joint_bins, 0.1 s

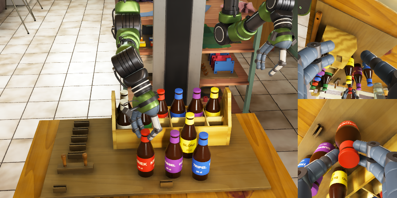R joints -8 38 62 29 -71 132, 722 -85 924, 0 0 -100, -60 -80 0, 17, tips 0 -17 144, 12 17 146, -12 17 146. L joints 29 -6 139 15 -91 -166, 425 321 1024, 17 -30 -94, 87 49 0, 39, tips 0 29 145, 12 -27 146, -12 -27 146. Torso joints 664. Base. Camera 1645 1 1599, -86 -7 -51, -8 100 0

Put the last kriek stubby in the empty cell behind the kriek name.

128 127 137 127 121 132 4 128 128 128 128 128 128 128 128 128 128 128 128 128 128 128 78 128 128 128 128 128 128 128 128 128 128 128 128 128
